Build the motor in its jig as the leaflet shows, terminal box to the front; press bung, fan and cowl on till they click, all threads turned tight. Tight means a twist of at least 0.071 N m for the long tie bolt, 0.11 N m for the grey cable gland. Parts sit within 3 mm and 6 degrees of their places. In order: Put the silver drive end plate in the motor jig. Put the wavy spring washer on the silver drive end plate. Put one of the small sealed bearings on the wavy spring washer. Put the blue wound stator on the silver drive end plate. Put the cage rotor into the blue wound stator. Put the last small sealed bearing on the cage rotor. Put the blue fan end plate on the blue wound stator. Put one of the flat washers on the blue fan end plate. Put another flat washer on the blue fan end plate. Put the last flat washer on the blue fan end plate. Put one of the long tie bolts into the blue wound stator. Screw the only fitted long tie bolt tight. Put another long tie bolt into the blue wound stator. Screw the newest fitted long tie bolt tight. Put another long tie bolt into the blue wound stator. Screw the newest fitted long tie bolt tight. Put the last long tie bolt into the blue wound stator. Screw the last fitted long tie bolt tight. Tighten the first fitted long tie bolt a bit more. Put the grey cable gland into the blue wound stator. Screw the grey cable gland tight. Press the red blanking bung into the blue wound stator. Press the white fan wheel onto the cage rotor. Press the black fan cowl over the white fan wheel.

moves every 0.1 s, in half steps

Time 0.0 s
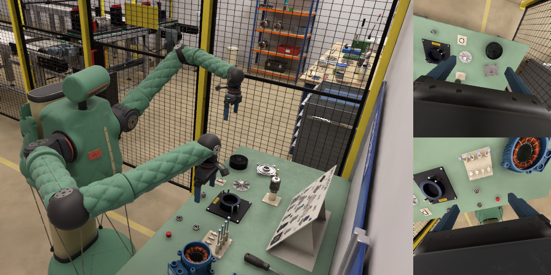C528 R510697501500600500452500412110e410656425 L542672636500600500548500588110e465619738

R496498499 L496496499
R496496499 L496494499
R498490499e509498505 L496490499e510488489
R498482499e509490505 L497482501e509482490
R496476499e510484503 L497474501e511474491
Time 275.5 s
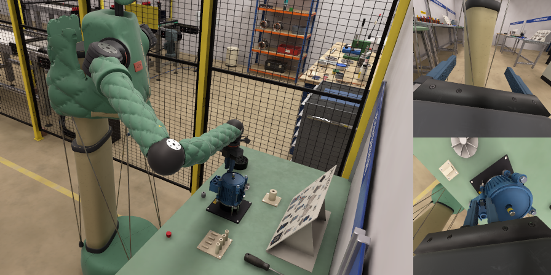C528 R540713570500600500568500427018e475634464 L395758717449496414415511551110e367653799

R497498497
R497498497500502500500
R496498499500538500500
R496498499500582500500
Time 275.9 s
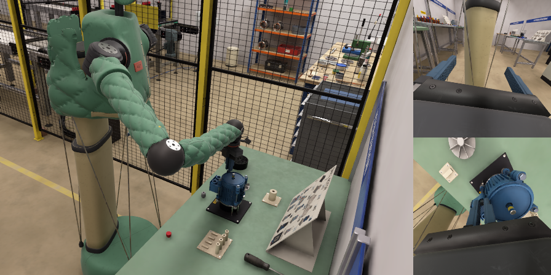C528 R540713570500600500554500416010e474634464 L395758717449496414414511551110e367653799

R496498499500610500500
R496498499500616500500
R496498499500618500500
R496498499500618500500
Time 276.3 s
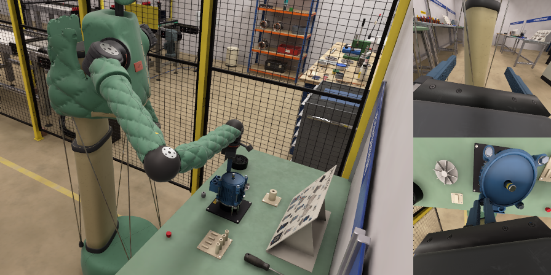C528 R540713570500600500473500404010e471641465 L395758717449496414415511551110e367653799

R496498499500618500500
R498498499500616500500
R497498501500620500500
R497498501500618500500
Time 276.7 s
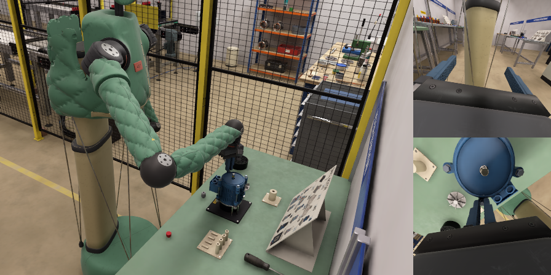C528 R540713569500600499410500457010e468648467 L395758717449496414415511551110e367653799

R497498501501620498500
R497498501503618499500
R498498499503618499500
R498498499501616498500
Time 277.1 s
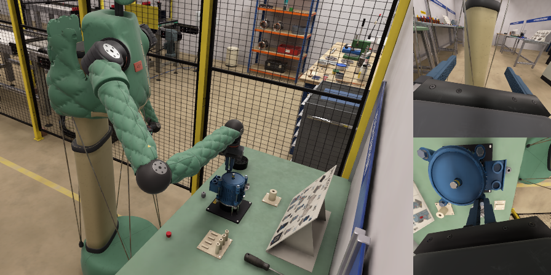C528 R540713569500600500408500540010e464656469 L395758717449496414414511551110e367653799

R498498499500618500500
R497498501500618500500
R500498500501616498500
R500498500501618498500
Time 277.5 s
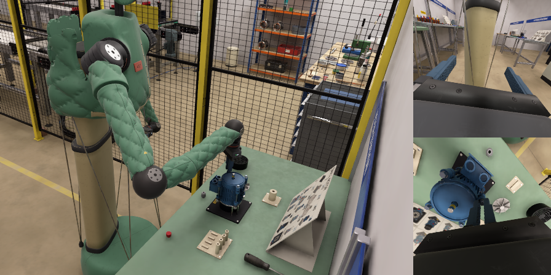C528 R540713570499600500471500596010e460665472 L395758717449496414415511551110e367653799

R500498500501620498500
R500498500501618498500
R500498500500618500500
R500498500500618500500
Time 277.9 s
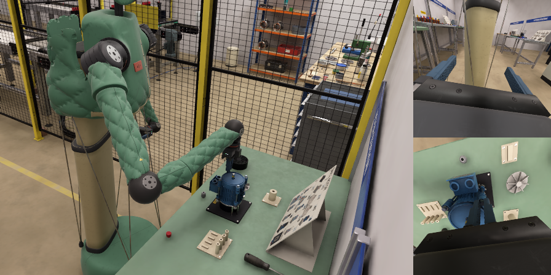C528 R540713570499600500554500584010e456675478 L395758717449496414414511551110e367653799

R500498500500618500500
R500498500498616499500
R498498499500592500500e489532528
R498498499501552498500e503498499
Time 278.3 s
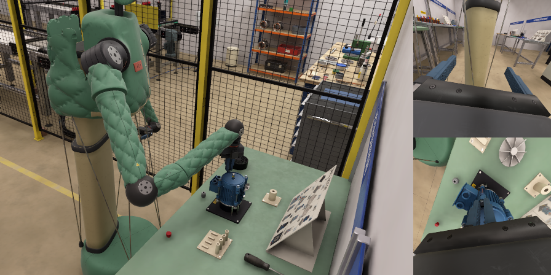C528 R540713570499600500596501528010e451685485 L395758717449496414415511551110e368653799

R499498497501522498500
hold
hold
R498498499500500500510e511486493
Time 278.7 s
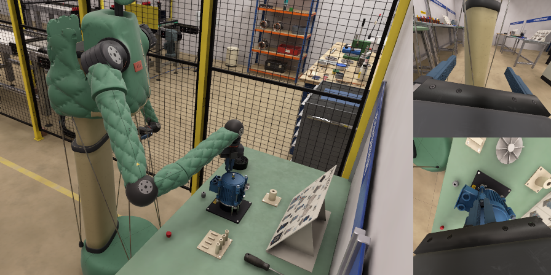C528 R540713570500600500597500523010e452683483 L395758717449496414415511551110e367653799

R498498499500492500508e519470481
R499498497500464500500e526454471
R499496497500434500500
R497494497500414500500
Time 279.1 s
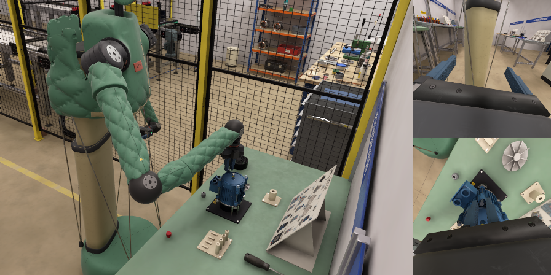C528 R540713570500600500585501553018e456675478 L395758717449496414414511551110e367653799

R496496499502402501500
R497496497502398501500
R499496497500392500500
R498498499500394500500
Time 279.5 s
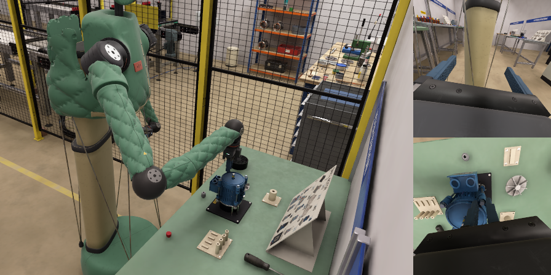C528 R540713570500600499526501597018e460666473 L395758717449496414414511551110e367653799

R499498497502390501500
R498498499502414501500
R498496499500460500500
R498496499500490500482
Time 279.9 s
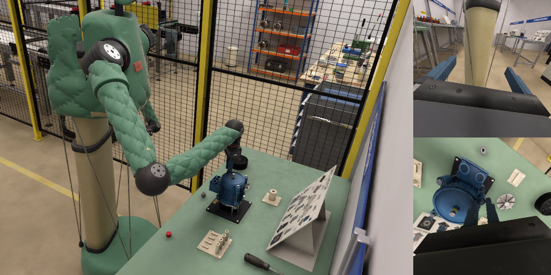C528 R540713570500600499477501597018e463660471 L395758717449496414415511551110e367653799

hold
R497498497501514498500
R496498499501538498500
R496498499500556500500
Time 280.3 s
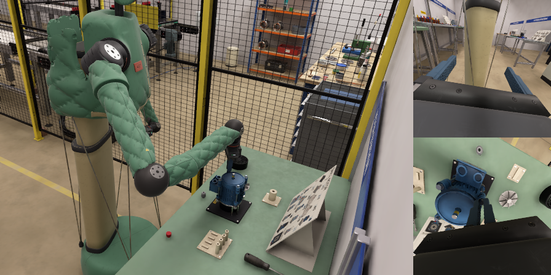C528 R540713570500600499494501600009e462661471 L395758717449496414414511551110e367653799

R496498499502562501500
R496498499502562501500
R496498499500558500500
R496498499500556500500
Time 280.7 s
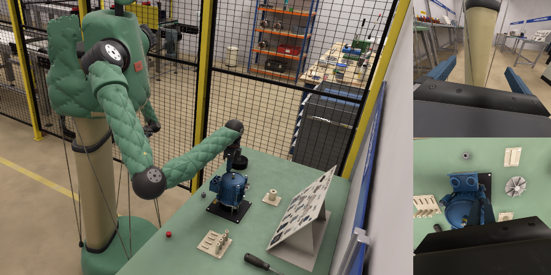C528 R540713570500600500536500593009e460666473 L395758717449496414414511551110e367653799

R498498499500556500500
R498498499500558500500
R498498499500558500500
R498498499500558500500
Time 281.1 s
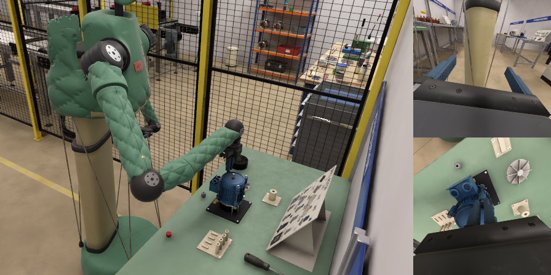C528 R540713570500600500570500571009e458671475 L395758717449496414415511551110e367653799

R498498499500558500500
R498498499500544500500
R498498499502522501500
hold
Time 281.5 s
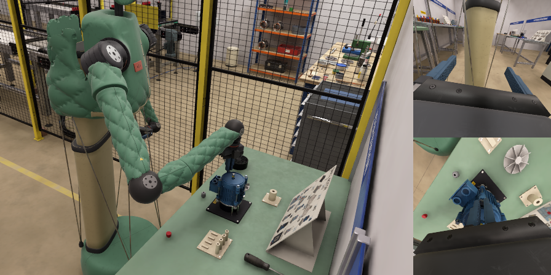C528 R540713570499600500586501551009e456674478 L395758717449496414415511551110e367653799

hold
R498498499500502500510
R498498499500500500509
hold
hold
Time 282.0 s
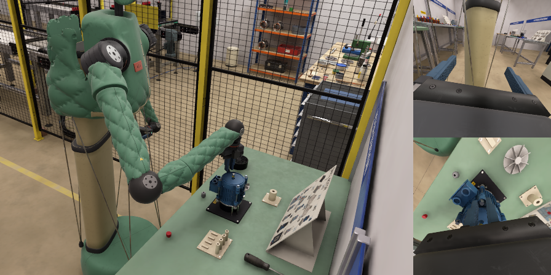C528 R540713570499600500586501552018e456675478 L395758717449496414414511551110e368653799

hold
hold
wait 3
R496478494501492498500
R492458491501482498500
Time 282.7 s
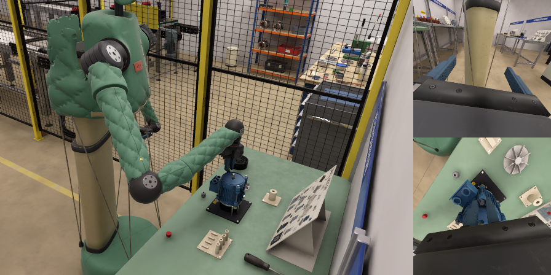C528 R540711570499600500585500553018e456674477 L395758717449496414415511551110e367653799

R489456482500462500500
R485472474500442500503
R484484472500434500500
R483492469500434500500
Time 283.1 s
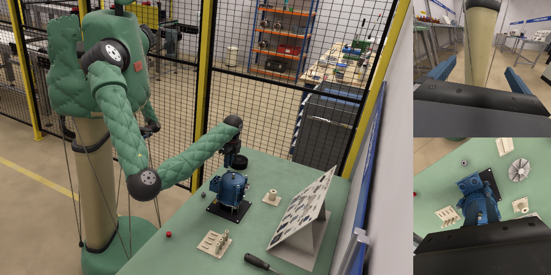C528 R537705565500600500560500580018e456666471 L395758717449496414415511551110e367653799

R483498469500432500500
R483500469500430500500
R482502471500430500500
R482502471502430501500
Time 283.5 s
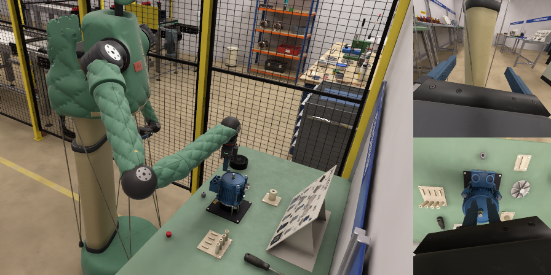C528 R534705559500600499514501599021e453659464 L395758717449496414414511551110e367653799

R483504469502432501500
R483504469500432500500
R482506471500434500500
R484508472500436500500
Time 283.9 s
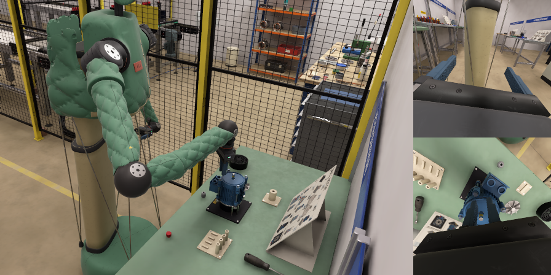C528 R531707553500600499464501593021e449652458 L395758717449496414414511551110e368653799

R486514479500448500500e488478484
R490520484500464500500e493486489
R494522492500482500500
R497520497
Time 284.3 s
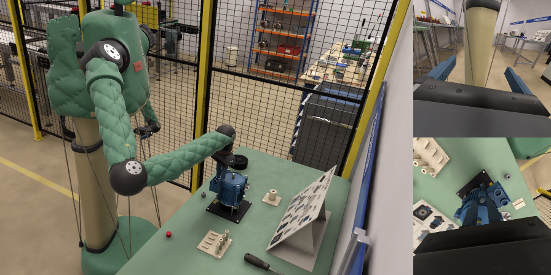C528 R529711550500600499440501580021e447649455 L395758717449496414414511551110e368653799

R496512499
R498502499500500500479
R499498497
hold
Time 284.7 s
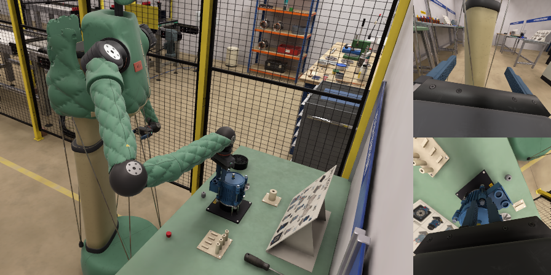C528 R529713550500600499439501579018e447650456 L395758717449496414415511551110e368653799

hold
hold
hold
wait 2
R498498499501526498500
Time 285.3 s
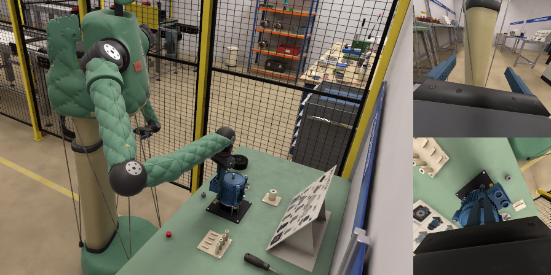C528 R529713550500600499441500581009e447650456 L395758717449496414415511551110e368653799

R498498499501552498500
R498498499500564500500
R498498499500564500500
R498498499501566498500
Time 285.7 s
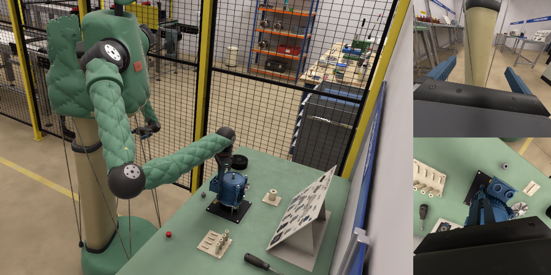C528 R529713550499600499483501598009e445653457 L395758717449496414415511551110e368653799

R498498499501564498500
R498498499500566500500
R498498499500564500500
R498498499500566500500
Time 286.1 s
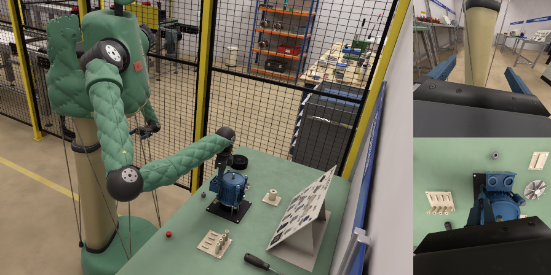C528 R529713550500600500530501595009e443657458 L395758717449496414415511551110e368653799

R498498499500564500500
R498498499500566500500
R498498499500562500500e495516509
R498498499500540500500
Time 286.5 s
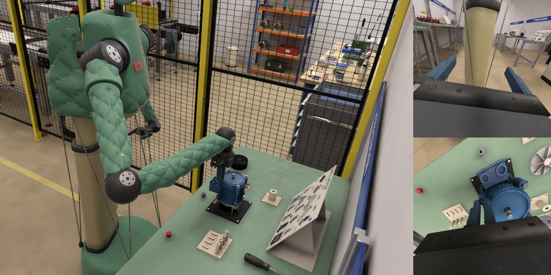C528 R529713550499600500568501573009e441661460 L395758717449496414414511551110e368653799

hold
hold
hold
R498498499501500498510
R498498499501500498509
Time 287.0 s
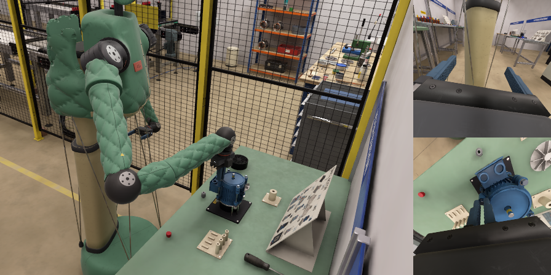C528 R529713550500600500570500572012e441661460 L395758717449496414415511551110e368653799

R498498499500500500500
hold
hold
hold
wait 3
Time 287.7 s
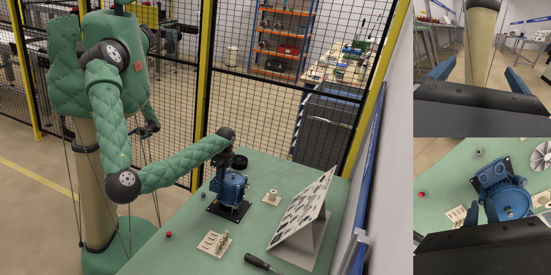C528 R529713550500600500570500572018e441662460 L395758717449496414415511551110e368653799

R496476501502490501500
R492456504502474501505
R489456509501452503500
R483472513503432505509
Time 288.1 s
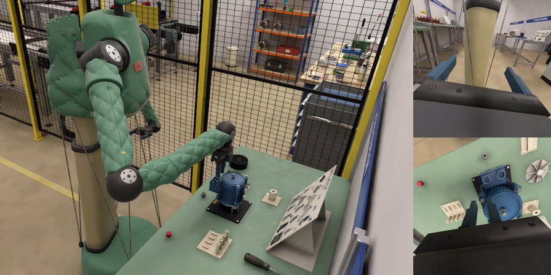C528 R528706551498600500550501587027e443658459 L395758717449496414414511551110e368653799

R482482517503420505500
R482488517503420505504
R482494515501420504500
R481496513500420506503
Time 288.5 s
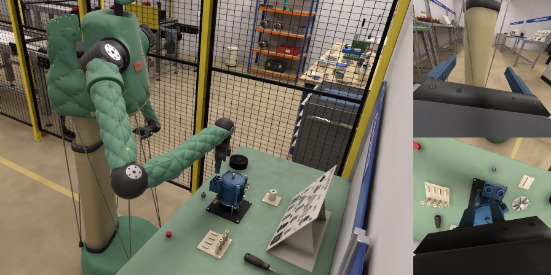C528 R524704555494600499493501600034e447654458 L395758717449496414415511551110e368653799

R481498515500420506500
R482500515498420506504
R483502513499420504500
R483504513499420504500
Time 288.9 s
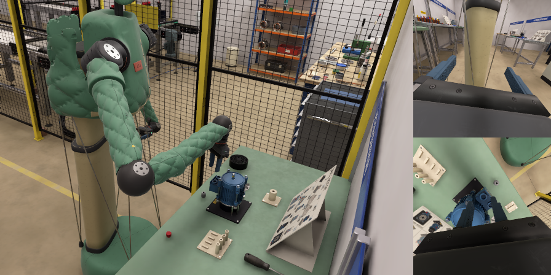C528 R521705558493600494438500579038e451652459 L395758717449496414415511551110e368653799

R484506512496420505500
R483510513494418504500
R485512514495418503500
R485514514497418501503
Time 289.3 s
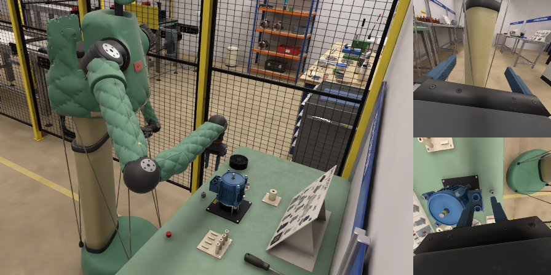C528 R518708561496599486405501530038e456650460 L395758717449496414415511551110e368653799

R486516512496420501500
R485520514496420501500e520484502
R487524515496422501500
R487528515496422499500
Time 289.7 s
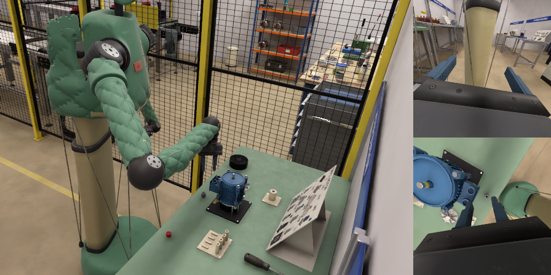C528 R516713565505598483404500472041e460647460 L395758717449496414415511551110e367653799

R488536517496418499500
R486544517495420496500
R486562517495420496500
R487576515497426497500
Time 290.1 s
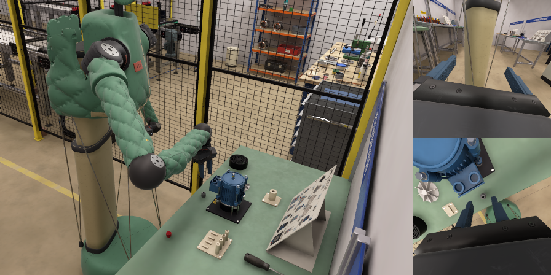C528 R513724569516598486435500424041e461646461 L395758717449496414415511551110e368653799

R492584512499446497500
R494586506501468498500
R495570503501486498500
R496550499
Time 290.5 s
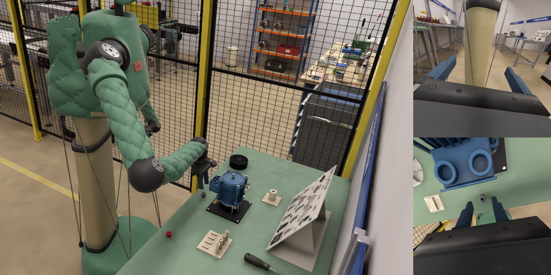C528 R513741570520597489453500412041e460651463 L395758717449496414414511551110e368653799

R498524499
hold
hold
hold
hold
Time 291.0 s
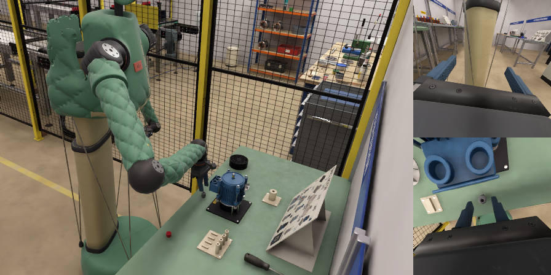C528 R513743570520597489452500412041e459652463 L395758717449496414415511551110e368653799

R498514499
R500530500
R500538500
R499536497
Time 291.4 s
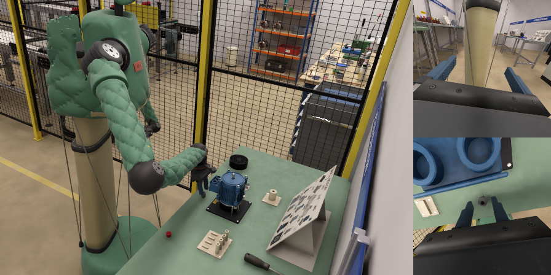C528 R513749570520597489452500412041e459655465 L395758717449496414415511551110e368653799

R496530499
R498522499500500500460
R498512499
hold
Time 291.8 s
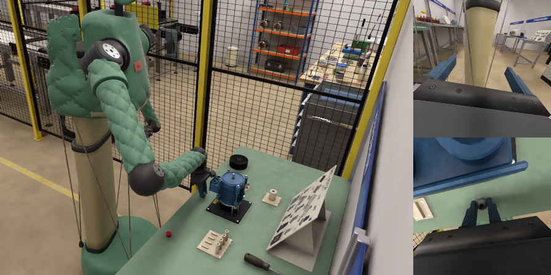C528 R513753570520597489452500412022e459657466 L395758717449496414415511551110e368653799

hold
hold
R500498500502498501500
hold
R499498497
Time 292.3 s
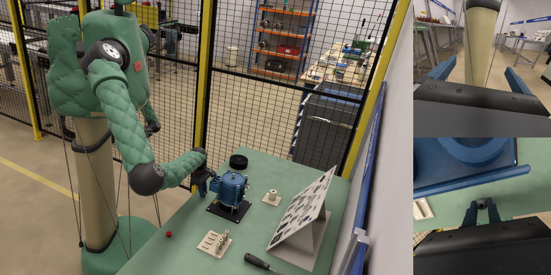C528 R513753570520598490453500412022e459657466 L395758717449496414415511551110e368653799

hold
hold
hold
R498476499
R498450499e509476490
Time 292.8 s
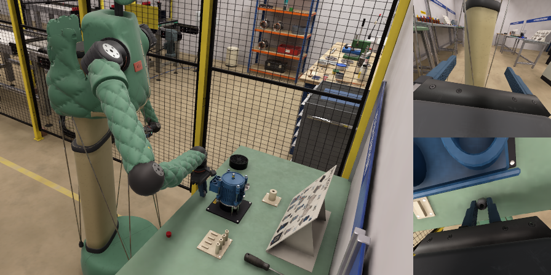C528 R513750570520597490453500412022e459656465 L395758717449496414414511551110e368653799

R501424498500496500500
R503408497500492500500
R508394496500480500500
R513390498500466500500
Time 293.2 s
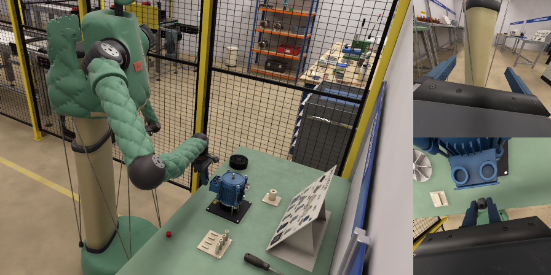C528 R514731570521597492463500407022e460647461 L395758717449496414415511551110e368653799

R520398496500448500500
R527410496500436500500
R531428495500428500500
R531448495500426500500
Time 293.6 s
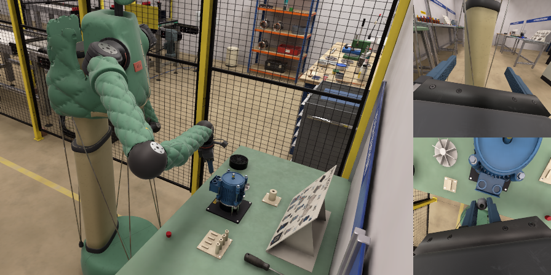C528 R520714570523597502509500400022e462632456 L395758717449496414414511551110e368653799

R531466495500424500500
R531480495502424501500e509450490
R528500497501426503500
R527514496500430500500
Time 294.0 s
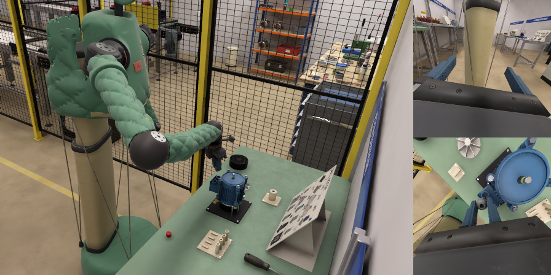C528 R527712569517598514560501420022e464622453 L395758717449496414414511551110e368653799

R516528497500452500500
R508532496500474500500
R501522498500490500500
hold
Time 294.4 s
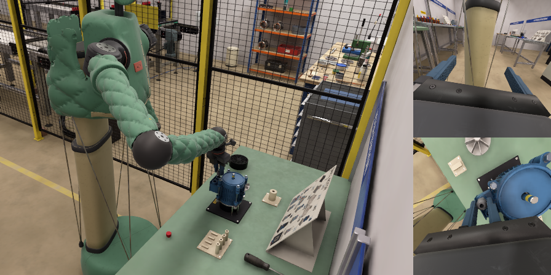C528 R529717569514598517573501432022e465622454 L395758717449496414415511551110e368653799

hold
hold
hold
R497504497
R497512497
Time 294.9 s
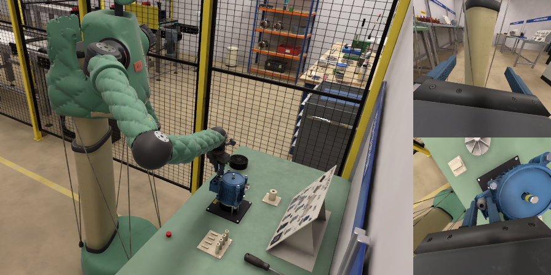C528 R529717569515598516573501432022e465622455 L395758717449496414415511551110e368653799

R497516497501500498500
R499514497
R496508499
R496502499
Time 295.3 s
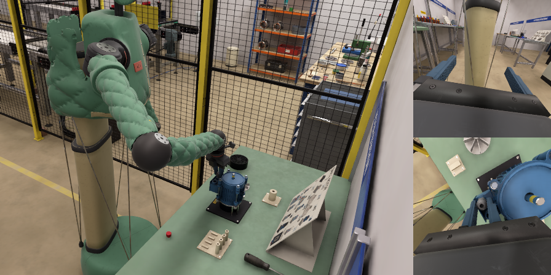C528 R529720569515597517573500432022e465624455 L395758717449496414415511551110e368653799

hold
hold
R498500499500532500500
R499500497500564500500
R499500497500578500500
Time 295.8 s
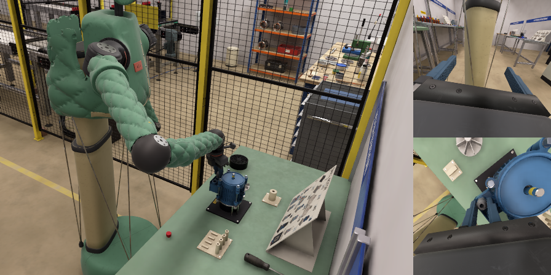C528 R529720569519597513557500418022e464627455 L395758717449496414414511551110e368653799

R499500497500580500500
R498500499500578500500e511532518
R498500499500578500500
R498500499502580501500
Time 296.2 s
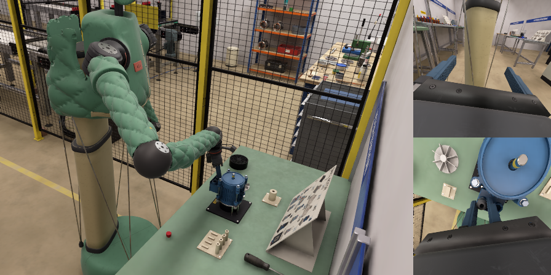C528 R529720568522597500503499400022e465634458 L395758717449496414414511551110e367653799

R499500497502580501500
R499500497500578500500
R499500497501580498500
R498500499501578498500
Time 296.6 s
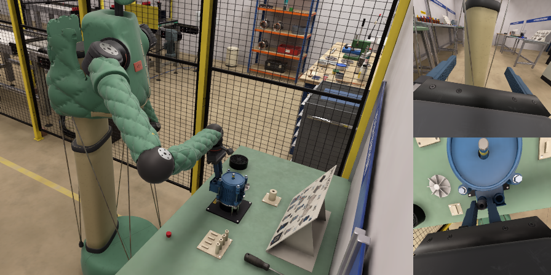C528 R529720568519597488448500415022e467642463 L395758717449496414415511551110e367653799

R498500499501578498500
R498500499501580498500
R498500499501580498500
R498500499501578498500
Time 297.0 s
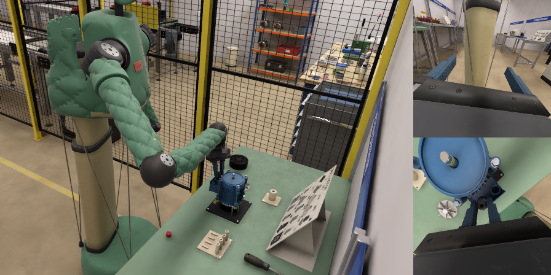C528 R529720568510597480410500456022e468649467 L395758717449496414415511551110e368653799

R498500499501580498500e505530523
R498500499501578498500
R498500499501576498500
R498500499501578498500
